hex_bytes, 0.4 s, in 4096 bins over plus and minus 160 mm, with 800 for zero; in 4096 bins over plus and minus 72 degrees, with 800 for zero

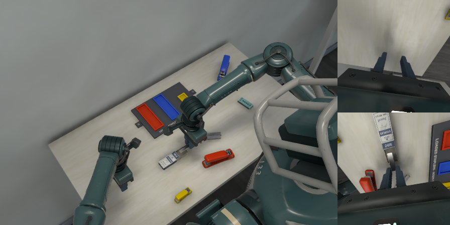R 63 1081 640, 0 100 0, -59 0 81, 12. L -167 1042 476, -2 100 -3, 59 -1 -81, 39. Base. Camera 1124, -1 81 58, 100 1 0

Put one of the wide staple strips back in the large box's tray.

84E80A8358006977F2E76800800800800800800A5D800800800
